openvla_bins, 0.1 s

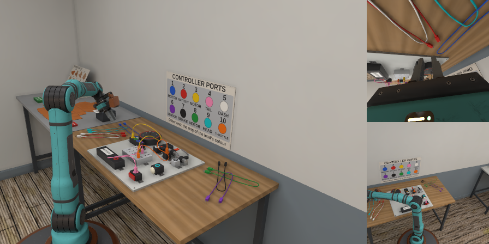R -458 -19 1845, 50 86 11, 33 -31 89, 19. Base. Camera 725, 3 -94 -33

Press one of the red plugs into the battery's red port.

127 134 134 128 119 113 44 128 128 128
